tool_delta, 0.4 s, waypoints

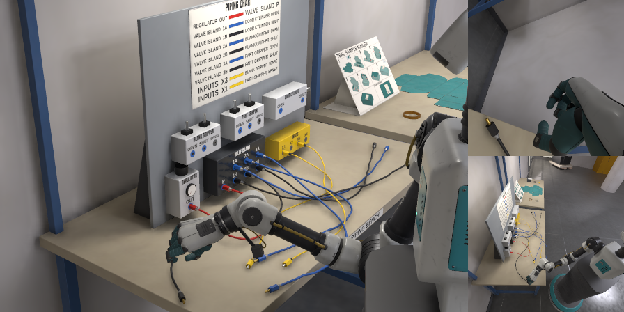R -137 845 1305, -52 80 30, -76 -27 -60, 12, tips 18 27 106, 17 66 108, 7 44 74, -10 40 66, -21 39 59. Base. Camera 963, 0 40 92, 100 1 0

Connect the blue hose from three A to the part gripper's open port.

R527432487513516552501t500500500i500500500m500500500r500500500l501500500 B500500500
